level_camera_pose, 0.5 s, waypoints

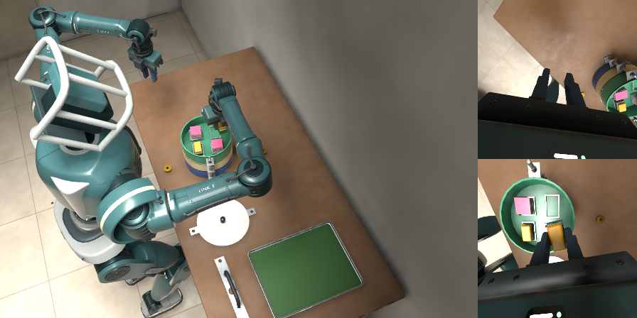R -76 1216 906, -8 98 20, 93 0 38, 26. L -332 1207 1116, 0 100 0, 86 0 -51, 28. Base. Camera 1435, -1 85 53, 100 1 0
R481804476492598520593500538026 L417802529500600500586500449028 B500500500

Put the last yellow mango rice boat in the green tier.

R481804477493598519593500537025 B503574435
